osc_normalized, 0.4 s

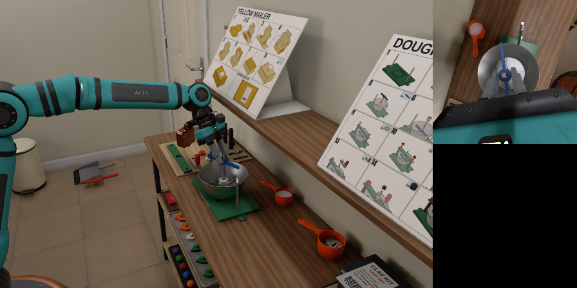R 846 85 150, 29 -38 -88, -80 -60 0, 27. Base. Camera 557 -900 722, 23 86 -45, 96 -27 -2

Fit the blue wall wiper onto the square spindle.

[-0.001, 0.000, -0.282, -0.019, -0.006, 0.000, 1.00, 0.000, 0.000, 0.000]
